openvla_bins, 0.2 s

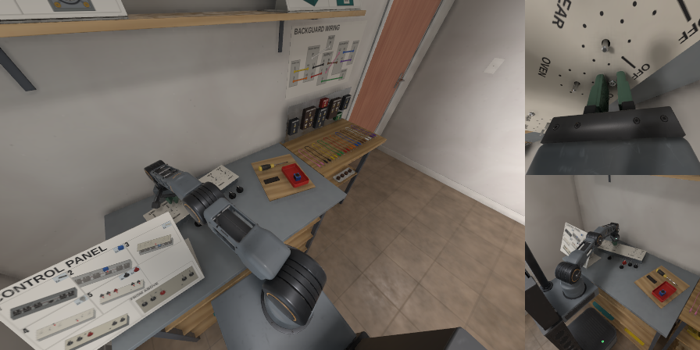R -428 117 843, -1 71 71, -99 10 -12, 17. Base. Camera 750, 0 -71 -71

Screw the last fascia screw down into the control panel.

128 128 128 129 83 81 0 128 128 128
